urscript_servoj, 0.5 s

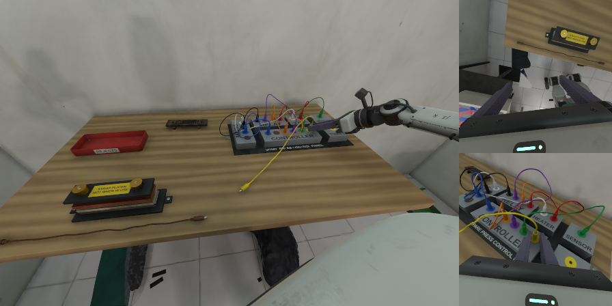R joints 85 97 -100 76 -41 35 -58, 497 -645 57, 79 12 -60, 15 -99 -1, 22. L joints -19 136 36 92 134 -96 27, 411 326 287, 0 0 -100, 0 -100 0, 128. Torso joints 323. Base. Head -29 42. Camera 144 -40 440, 66 -36 -66, -48 -88 0
servoj([1.4901, 1.6965, -1.7517, 1.3294, -0.7192, 0.6174, -1.0045]) # right
rq_move(212) # right
servoj([-0.3278, 2.3727, 0.6339, 1.6115, 2.3306, -1.6732, 0.4739]) # left
rq_move(0) # left
set_torso([0.323])
set_base([0.000, 0.000, 0.0000])
set_head([-0.4982, 0.7257])

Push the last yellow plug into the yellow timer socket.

servoj([1.5479, 1.8248, -1.6151, 1.4217, -0.9398, 0.7972, -0.7905]) # right
rq_move(204) # right
servoj([-0.3289, 2.3710, 0.6327, 1.6146, 2.3290, -1.6703, 0.4746]) # left
set_torso([0.324])
